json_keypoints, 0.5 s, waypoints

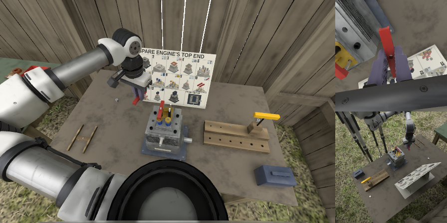R 643 115 250, 0 0 -100, 47 88 0, 13. Base. Head 0 54. Camera 243 0 695, 59 0 -81, 0 -100 0
{"arm": {"points": [642.3, 114.5, 370.0, 635.1, 100.1, 250.0, 650.6, 129.1, 250.1]}, "base": [0.0, 0.0, 0.000], "head": [0.000, 0.944]}

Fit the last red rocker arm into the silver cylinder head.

{"arm": {"points": [586.4, 6.4, 405.6, 583.6, -8.1, 285.7, 588.8, 19.9, 285.6]}, "base": [0.0, -0.2, 0.000]}
